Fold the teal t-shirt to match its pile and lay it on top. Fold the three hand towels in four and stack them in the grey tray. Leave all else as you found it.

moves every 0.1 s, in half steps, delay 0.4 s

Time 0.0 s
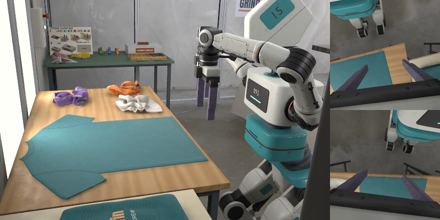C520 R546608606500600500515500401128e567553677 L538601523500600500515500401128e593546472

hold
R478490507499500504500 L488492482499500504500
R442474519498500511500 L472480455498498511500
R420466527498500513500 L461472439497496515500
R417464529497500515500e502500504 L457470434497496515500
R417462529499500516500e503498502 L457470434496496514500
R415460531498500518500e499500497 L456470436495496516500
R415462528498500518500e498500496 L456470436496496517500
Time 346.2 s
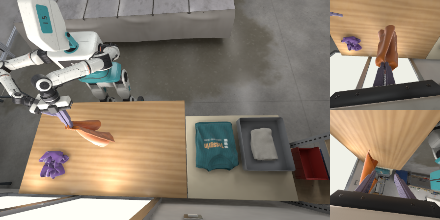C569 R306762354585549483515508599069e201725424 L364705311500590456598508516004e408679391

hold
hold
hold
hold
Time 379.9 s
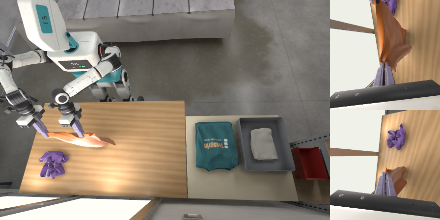C569 R318728303504587451503549587003e265677393 L369728303500587451500549587004e419683391

R499562569515500500500 L501562570515498500500e522504511
R499560569515500498500 L501560571517498499500e521508507
R501560571517500499500 L501560571517500499500e520510504
R501560571517498499500 L501560571517500499500e518510504
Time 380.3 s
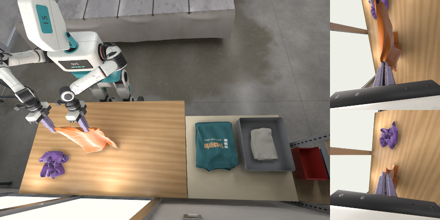C569 R317739315505590456502544590003e259675396 L369739315500589455500545589004e426684394

R501560571516498501500 L502560572519500500500e516510503
R499558571516500501500 L502560572519500500500
R499558571517500499500 L501560571517500499500
R499558571517498499500 L501560571517500499500
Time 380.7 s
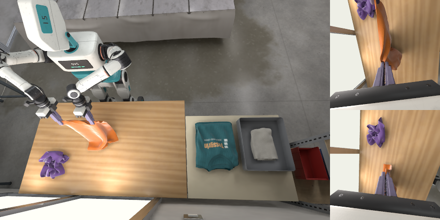C569 R318753330505594465502534594003e255674397 L369753330500594465500535594004e432685396

R501558571516498501500 L501560571517500499500
R501558571516500501500 L501560570515500500500
R501560571517500499500 L501558570515498500500e506512495
R499556569515498498500 L501556570517498499500e500510494
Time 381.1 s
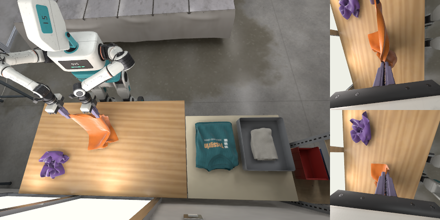C569 R317767348505597478501522598003e252676397 L369767348500598478500522598004e436689396

R500544554513498500500 L501546557513500498500
R500532540508500501500 L500534540509500499500
R500518521 L500518521506500500500
R500504506503500499500
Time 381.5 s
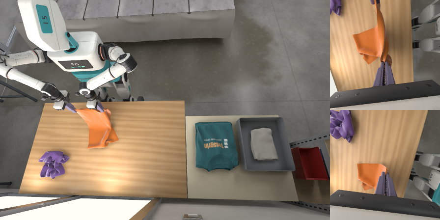C569 R318781364505599489501511599003e252678395 L370780363500599488499512599004e437692395

hold
hold
hold
L502500501
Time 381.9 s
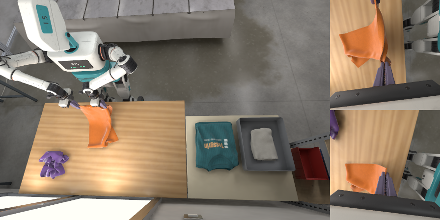C569 R318786371505600494500506600003e253679394 L369787371500600494500506600004e437694394

R498500499
hold
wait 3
R501508503502500501500 L500510506502500501500
R503516505 L500522515504500499500
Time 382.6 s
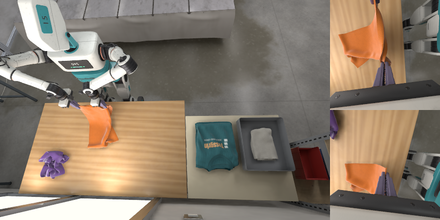C569 R317786371506600494500506600003e253679394 L369786371500600494500506600004e437694394

R504524508502500501500 L501534523509500499500
R505530510504500499500 L499542529511500499500
R507532511 L499546531513500500500
R505530510504500499500 L499548531513500500500
R505530512 L499548531512500502500e491522482
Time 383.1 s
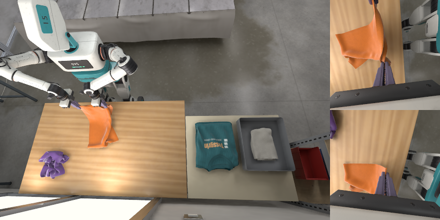C569 R318789371505600495501505600003e255680392 L369791374500600497500503600004e437696393

R505530510504498501500 L499548531512500502500
R505530512506500500500 L497548529513500500500
R503530511506500500500 L497548529513500500500
R503528511506500500500 L498546527513500500500
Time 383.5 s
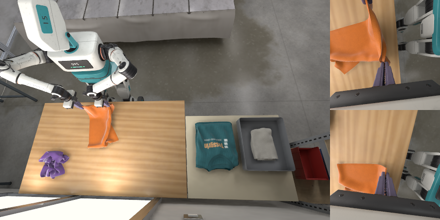C569 R319796374506600498501502600003e257682390 L369800379500600505500495600004e436700390

R505526512506500500500 L500548527515500500500
R503526511506500500500 L499548529515500500500
R500526513504500499500 L498546527515500500500
R501520511504500499500 L500538521513500500500
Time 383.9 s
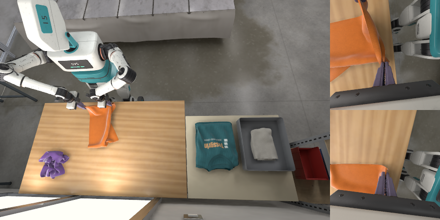C569 R320802376505600501500499600003e260686386 L368811386500599514500486599004e433705386

R499514508504500499500 L502528515509500499500
R499508504 L503520499501500498500e501522496
R499506497 L506514481492500499500e506518502
R500508494 L509512465484500499500e503506503
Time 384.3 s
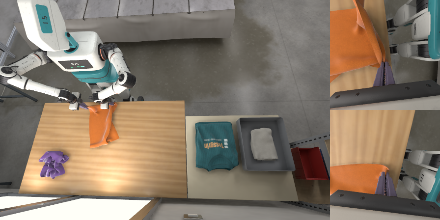C569 R321808379505600506500494600003e263690383 L368821392499597525500475597004e431715382

R500510494 L509514452478500497500e502500501
R500512494 L509512446477500499500e508506502
R502514494 L509510444479500500500e513514504
R502514492e513502498 L510510442479500500500e510514503
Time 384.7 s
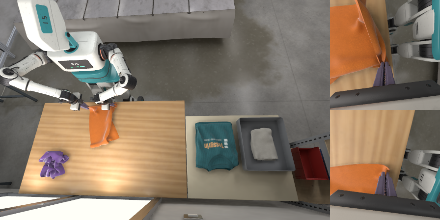C569 R321810379506600507500493600003e263691382 L368824390499597522500478597004e432718381

R501512490498500499500e518498502 L508510442482498498500
R501512490496500501500e522494503 L508510442482498498500
R502514492e529490503 L509510444484500499500
R502510494498500499500e524490503 L509510452487500500500
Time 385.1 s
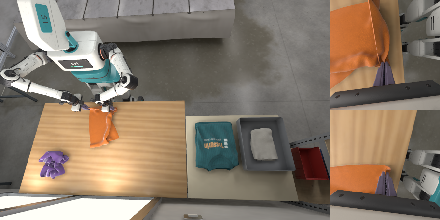C569 R321814378506600507500493600003e265693381 L369825378499600507501493600004e434720382

R500506494498500499500e516492503 L510510463492500499510
L507510483
L507510498499498497523
L506510506
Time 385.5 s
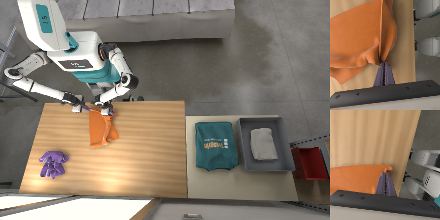C569 R322816376505600504500496600003e270692381 L370825369499600498500502600004e434720382

L503508509501500498525
L502500513
L502500515500500500513
L502500515
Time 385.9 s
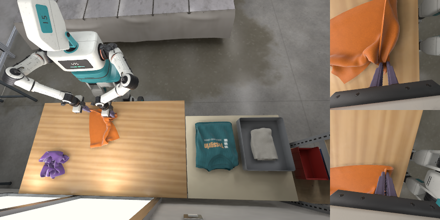C569 R322817375506600503500497600003e272691382 L371827368500600496500504600026e434720382

L502496513
L501486509
L503474503
L505462504
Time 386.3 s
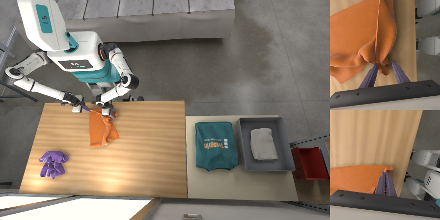C569 R322817375506600503500497600003e272691382 L371827371500600497500503600052e435720383

L507452504
L512448508
L518450508498500499500
L522452509
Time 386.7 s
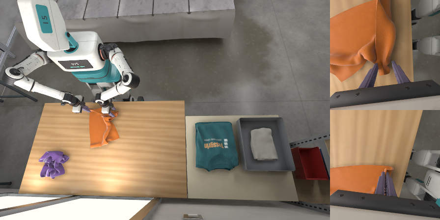C569 R322817375506600503500497600003e272691382 L372821372500600497500503600052e437717385

L524456510498500499496e528470532
L522466509e523476528
L517476507e519490521
hold
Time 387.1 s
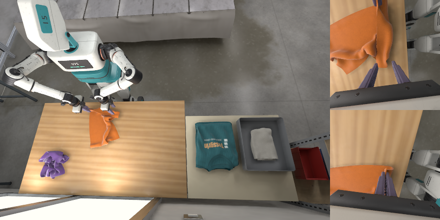C569 R322817375506600503500497600003e272691382 L376810374500600495500505600052e443711390

L503498499
R500502500
L500500500
hold
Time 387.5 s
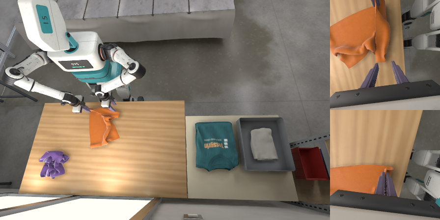C569 R322817375506600503500497600003e271691382 L379804376500600495500505600048e446708395

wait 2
R501490503500498500500
R502480507500496500500
R503468509500494500500
R503460509500492500500
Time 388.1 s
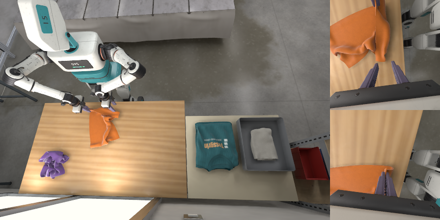C569 R322817375506600503500497600003e272691382 L379804376500600495500505600048e447708395

R505458512502490501500
R507458513502490501500
R508458515502490501500
R510460516503490499500
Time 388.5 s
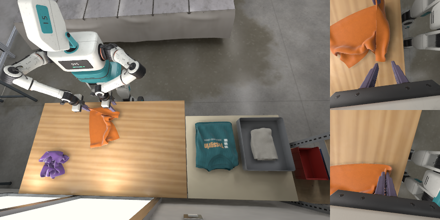C569 R322813377506600503497497600003e270688383 L379804376500600495500505600048e447708395

R508468513503492499500
R506478508503494499500
R503490505
hold
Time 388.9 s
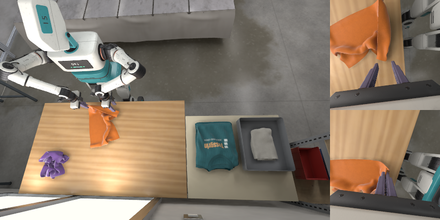C569 R324802380505600504490497599003e266683387 L379805376500600495500505600048e447708395

hold
hold
hold
hold
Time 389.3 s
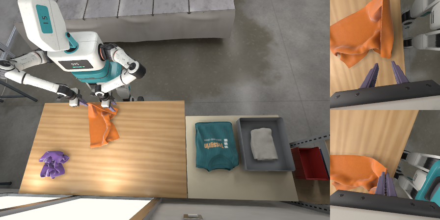C569 R325798381506600505486496599003e264682388 L379805376500600495500505600048e447708395

L493502496504504501500
L486504491510508503497
L479510487515514505500
L473514485518518504500
L471518487520518502500
R500500500500498500500 L472522489522516503500
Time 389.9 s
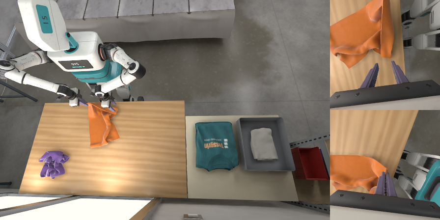C569 R325798382506600505486496599003e264682388 L378805375499600497502503600048e446709394

L478528491525514502500
L485532493525510500500
L491534495526508498500
L494536498526504496500
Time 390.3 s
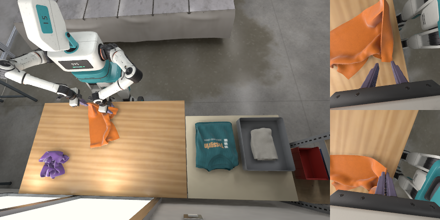C569 R325798381506600505486496599003e265682388 L373807372498599510513491599045e440712388

L497540503522502496500
L500542506518502497500
L502536507509502497500
L502526507503500499500e489512494
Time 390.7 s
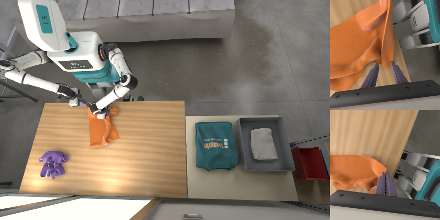C569 R325798381506600505486496599003e265682388 L370815371500595532522469592045e429722380

L502514507e498500499
L504506508
L504500514
R500498500 L503496516
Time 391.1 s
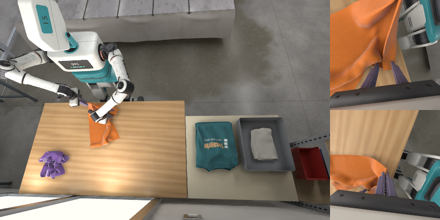C569 R325798381506600505486496599003e265682388 L369823372503590543522458588045e425728377

L503494516
L503492511
L501488509
L502484507
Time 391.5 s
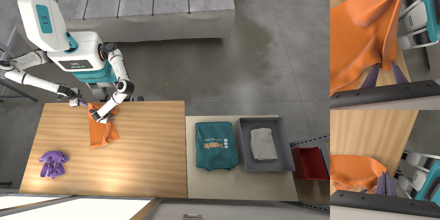C569 R325798381506600505486496599003e265682388 L370825374502590543522458588045e426728378

L501484509
L503484511
L502486513
L502490513
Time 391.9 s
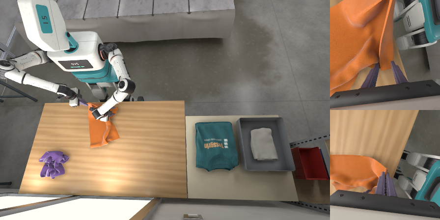C569 R325798381506600505486496599003e265682388 L371822377502590543522458588045e428725379

L502500513
L503508511
L504510508
L503508505
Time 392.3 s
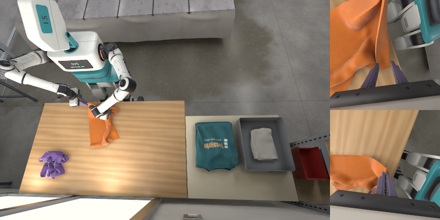C569 R325798381506600505486496599003e265682388 L371819380502590542522458588045e430724380

hold
hold
hold
L499496502498500499506
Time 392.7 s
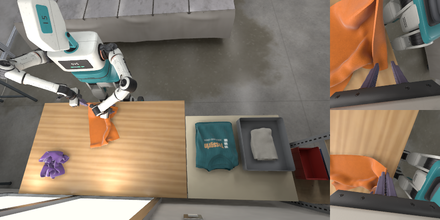C569 R325798381506600505486496599003e265682388 L372820381502590542522458588045e431724380

L499490502494500500525
L497486501485500500500
L497484503480498498540
L499492502477498501523
L499502497476500503509
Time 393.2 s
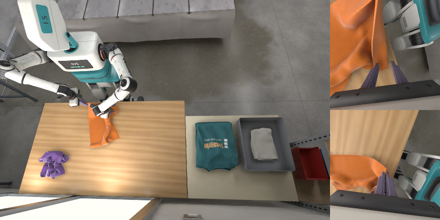C569 R325798381506600505486496599003e265682388 L372820382503591542522459589045e431723381

L499514497480500504500e506488506
L499524497486500504500
L499526497
L500526500497500501500
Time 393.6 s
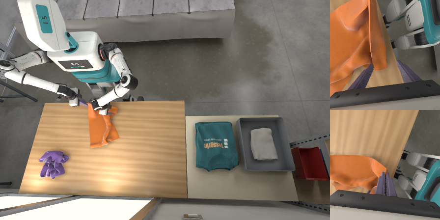C569 R325798381506600505486496599003e265682388 L371818382502596527521474594094e434718383

L500520500
L500514500500500500495
L499508502
L501504504500500500484
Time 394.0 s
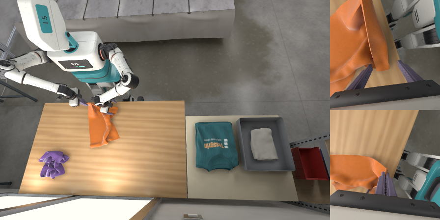C569 R325798381506600505486496599003e265682388 L371823382500598518522482596094e435719383

L503502509
L503502511500500500489
L503502511
L503502511500500500490
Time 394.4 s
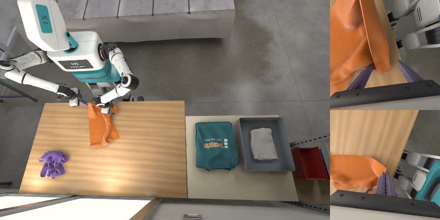C569 R325798381506600505486496599003e265682388 L371826382500598518521483596080e434721382

L503502511
L502502513500500500489
L502502513
L503502511500500500490
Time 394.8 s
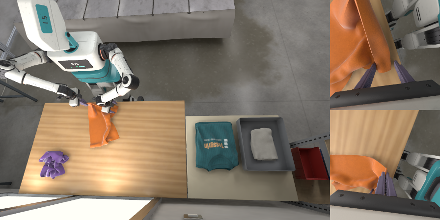C569 R325798381506600505486496599003e265682388 L371826384500598518521483596067e435721383

L503502511
L503502511500500500494
L501502509
L500500506
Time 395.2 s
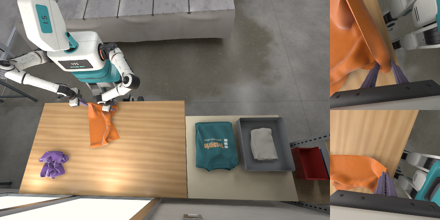C569 R325798381506600505486496599003e265682388 L372826387500598518521483596046e436721383

L501500504
hold
hold
L500500500500500500492
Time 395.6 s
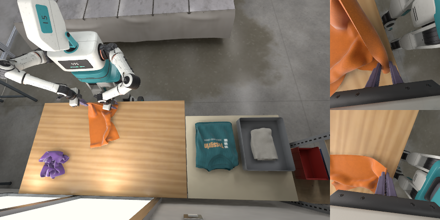C569 R325798381506600505486496599003e265682388 L373827389500598517521483596030e436721384

L501502503500500500490
L502502507500500500490
L502502507500500500490
L501502504e508506502
L501502504500500500495e506506502
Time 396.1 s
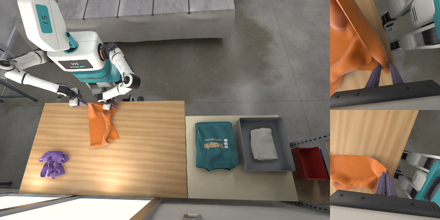C569 R325798381506600505486496599003e265682388 L373827390500598518521483596030e436721384

L500502506500500500495e504502501
L500502506
hold
L502500501
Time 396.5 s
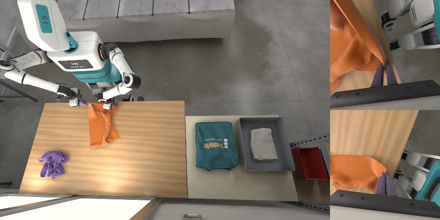C569 R325798381506600505486496599003e265682388 L373827391500598517521483596005e437722384

L502502501500500500490
hold
hold
L500500500
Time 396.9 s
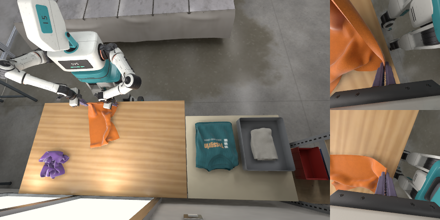C569 R325798381506600505486496599003e265682388 L373827392500598517522483596006e438722384

hold
hold
R494492498500500500500 L500486494498498499500
R489482496 L500466485496494501500
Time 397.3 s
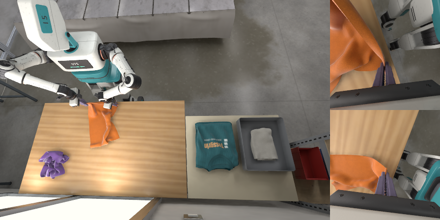C569 R325798381506600505486496599003e265682388 L373827392500598517522483596005e438722384

R483470495497502501500 L501446477494492500500
R480460491496502501500 L502434473494490500500
R482456490496502501500 L501426471491490501500
R487454489496502501500 L501426471489490501500
R489450488493502502500 L500426473489492501500e511454524
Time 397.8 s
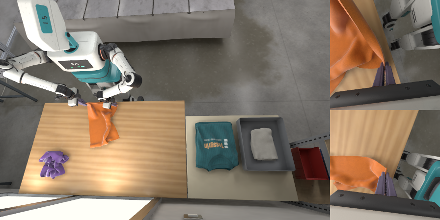C569 R323794381505600504487497599003e262680390 L373821389499599514518486597005e440718386

R490448484493502502500 L501426471490492499500e508456521
R491446482496502501500 L502424473490492499500e507460523
R493444481494500500500 L502424473490492499500
R495442484493500502500 L502426473489494496500
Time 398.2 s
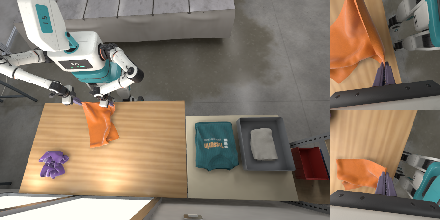C569 R319785379505600500489500599003e257677395 L373806383497600508512493599005e443712390

R495440484493502502500 L504426474489494496500
R495440482493502502500 L502424473490496499500
R496440480491502501500 L502424475490496499500
R495438482492502499500 L501424477490496499500
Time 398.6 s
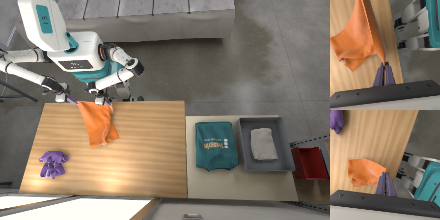C569 R317771374504600495490506599003e251672402 L374787377498600499506501600005e445701397

R495436482492502499500 L499424477489498501500e498468520
R497434482492502499500 L500424475489498501500e497466522
R498434480492502499500 L501424477490498499500
R498434480491502501500 L500422479490498499500
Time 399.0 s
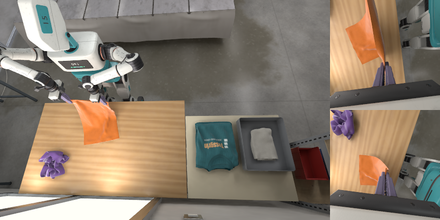C569 R317760371503599490491510599003e250669406 L374772372499600492504508600005e446696400

R498432480491502501500 L499422477487498500500
R497430482490502499500 L501424477487498500500
R498428480490502499500 L500424479489498501500
R498428480492502499500 L500422479490498499500e487472515
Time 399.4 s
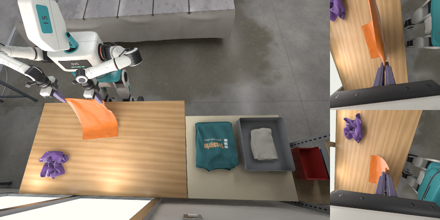C569 R316743366503599484493517598003e248666412 L374753367499599484502516599005e445689405

R498426480492502499500 L501422477490498499500e483470514
R498426480489502501500 L500424479490498499500e484474512
R498424480489502501500 L500422481489500501500e484476512
R498422480490502499500 L500422481489500501500e482476511
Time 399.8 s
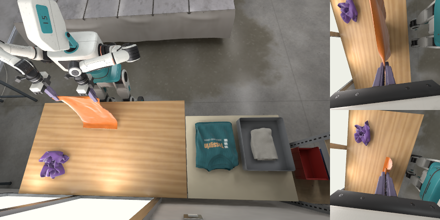C569 R315729363504597478494522597003e248664415 L374738362499597477501523597005e443685407

R500422481490502499500e511496497 L500422479489498501500e481476509
R498422479489502501500e514498494 L500424481490498499500e477476507
R498426479489502501500 L501428484490500499500e477478507
R499440483492502499500 L500442485492500499500e481482507
